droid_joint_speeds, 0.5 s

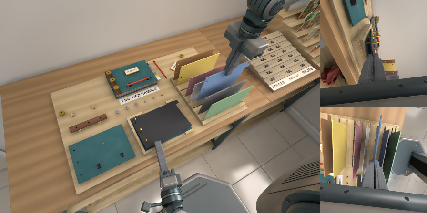R joints 104 39 -109 127 -87 75 -4, 478 -162 220, 0 0 -100, -100 0 0, 2. L joints 20 52 -103 128 -75 -78 16, 389 174 55, 96 -26 -13, 14 0 99, 6. Torso joints 790. Base. Camera 201 310 695, 45 -30 -84, -47 -88 6

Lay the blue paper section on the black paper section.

[0.07, -0.29, 0.15, -0.37, 0.58, 0.17, -0.14, 1.00, -0.07, -0.07, -0.03, -0.13, -0.41, -0.14, 0.02, 0.94, -0.002, 0.000, 0.000, 0.000]
